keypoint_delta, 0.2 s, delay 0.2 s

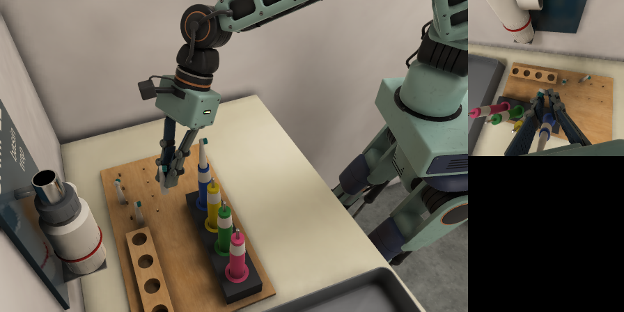R -125 539 482, -29 90 -33, -75 0 66, 12. Base. Camera 721, 0 71 70, 100 0 0

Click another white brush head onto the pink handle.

R566456443504500502519501482
